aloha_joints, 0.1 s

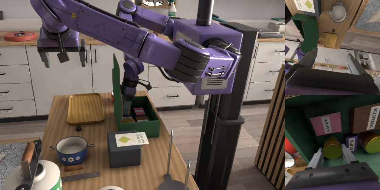R joints 113 15 52 122 -83 -63 121, 373 -33 49, 19 0 -98, -4 100 0, 57. L joints 107 49 93 67 -13 -117 -24, 580 250 372, 0 -59 -81, 100 1 0, 94. Torso joints 748. Base. Camera 477 998 603, -16 -89 -42, -99 16 3
[1.871, 0.857, 1.630, 1.167, -0.223, -2.038, -0.425, 1.00, 1.972, 0.268, 0.901, 2.135, -1.441, -1.105, 2.111, 0.61, 0.748, 0.000, 0.000, 0.000]

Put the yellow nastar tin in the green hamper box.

[1.871, 0.856, 1.630, 1.166, -0.223, -2.038, -0.424, 1.00, 1.972, 0.267, 0.901, 2.134, -1.439, -1.104, 2.110, 0.58, 0.748, 0.000, 0.000, 0.000]
